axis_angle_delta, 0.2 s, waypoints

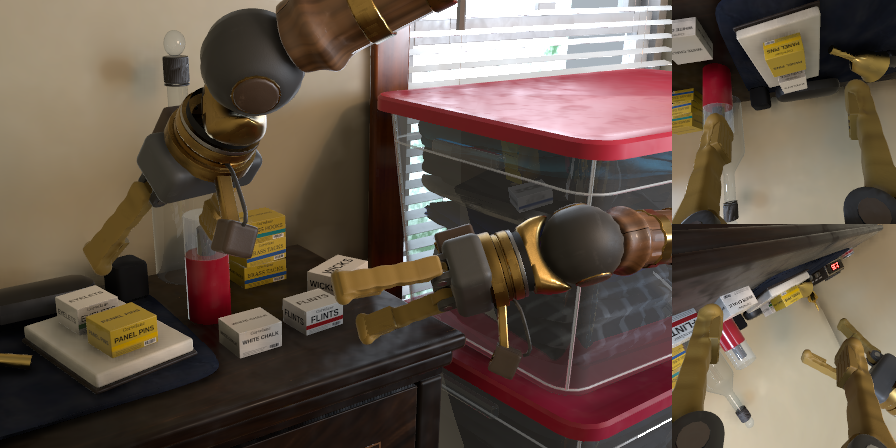R 509 275 74, 53 80 -30, -47 56 68, 100. L 585 433 149, 63 13 -77, -21 98 0, 100. Camera -32 659 368, 79 -53 -31, -55 -83 0

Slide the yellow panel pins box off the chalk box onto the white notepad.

done
